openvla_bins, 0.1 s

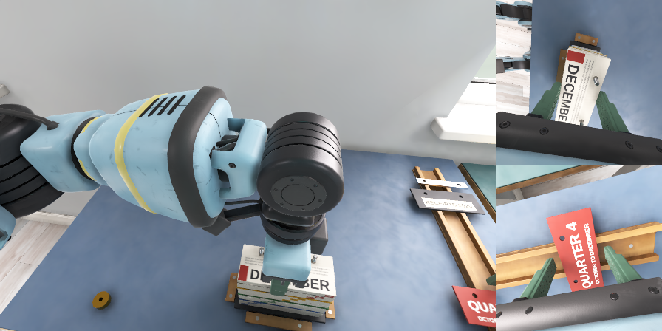R 436 234 397, 0 72 69, -13 69 -71, 77. L 46 148 358, 0 72 70, 15 -69 71, 56. Base. Head 0 44. Camera 1234, 0 -72 -69

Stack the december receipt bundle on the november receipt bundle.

128 129 128 128 128 128 179 128 128 128 128 128 128 114 128 128 128 128 128
